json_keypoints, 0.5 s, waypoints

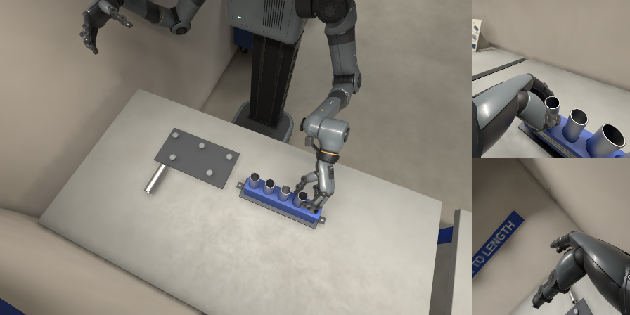R 500 -303 416, 52 84 -14, 85 -53 -5, 96, tips 17 -13 122, 29 106 123, 6 107 125, -18 107 121. L 606 371 133, 51 -40 -76, -63 -77 -2, 25, tips 18 -27 123, 25 -67 124, 6 -69 124, -14 -43 56. Base. Camera 885 301 906, -37 -21 -91, -45 89 -2
{"right": {"points": [437.1, -404.5, 431.9, 450.6, -272.6, 418.8, 548.7, -334.3, 412.6], "thumb": [16.8, -12.7, 121.9], "index": [29.1, 106.0, 123.5], "middle": [5.6, 107.0, 124.6], "ring": [-18.0, 106.8, 121.1]}, "left": {"points": [544.9, 418.6, 224.8, 592.1, 353.6, 133.0, 620.4, 388.0, 134.0], "thumb": [17.5, -26.8, 123.2], "index": [25.4, -67.1, 124.3], "middle": [5.6, -68.7, 124.2], "ring": [-13.6, -42.9, 56.5]}, "base": [0.0, 0.0, 0.000]}

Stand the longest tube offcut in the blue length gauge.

{"right": {"points": [436.5, -404.3, 432.3, 450.0, -272.4, 419.1, 548.1, -334.0, 413.0]}, "left": {"points": [544.3, 419.3, 224.8, 590.7, 353.6, 132.9, 620.2, 389.6, 133.8], "thumb": [17.9, -25.5, 123.3], "index": [25.4, -68.1, 124.3], "middle": [5.6, -69.8, 124.3], "ring": [-13.5, -43.0, 56.5]}, "base": [0.1, 0.0, 0.000]}
